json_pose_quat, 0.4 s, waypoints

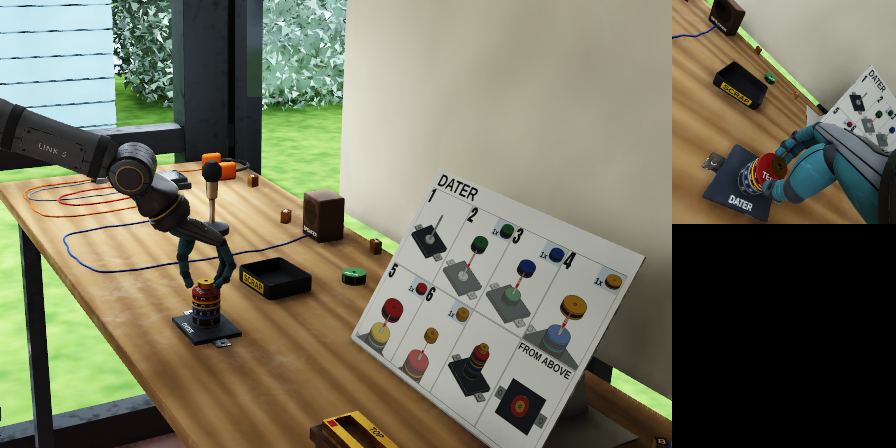R 442 -271 885, -1 1 -100, 87 -49 -1, 32, tips 12 17 105, 20 61 105, 5 61 105. Base. Camera -382 -1380 1459, 67 67 -33, 71 -70 4
{"arm": {"position": [0.442, -0.271, 0.885], "rotation": [0.006, -0.863, -0.506, 0.001], "gripper": 0.032, "thumb": [0.012, 0.017, 0.105], "index": [0.020, 0.061, 0.105], "middle": [0.005, 0.061, 0.105]}, "base": [0.000, 0.000, 0.000]}

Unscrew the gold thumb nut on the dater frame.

{"arm": {"position": [0.443, -0.271, 0.885], "rotation": [0.002, -0.994, -0.113, 0.000], "thumb": [0.012, 0.016, 0.105], "middle": [0.005, 0.062, 0.105]}}
